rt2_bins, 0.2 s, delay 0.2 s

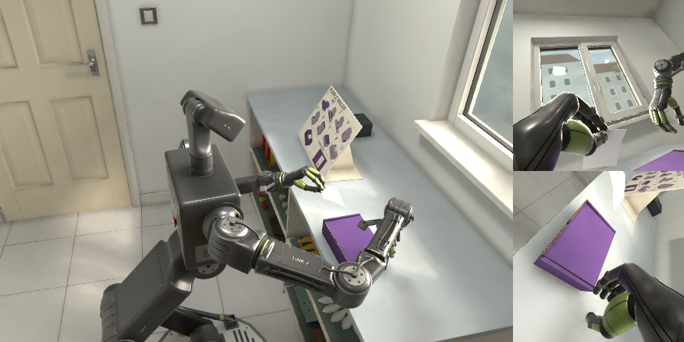R 572 -183 893, 18 -26 -95, 21 95 -22, 31, tips 15 24 124, 21 70 125, 4 70 125, -12 71 122, -28 73 109. L 467 121 943, 65 -69 -31, -37 7 -93, 0, tips 16 -41 124, 22 -52 125, 4 -52 125, -12 -50 121, -27 -49 109. Base. Camera -153 -1044 1905, 25 79 -56, 95 -30 1

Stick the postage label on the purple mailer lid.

0 128 128 128 128 128 128 172 128 128 128 128 128 128 128 128 128 128 128 128 128 128 128 136 93 123 119 128 128 255 128 128 128 128 128 128 128 128 128 128 128 128 128 128 128 128 128 128
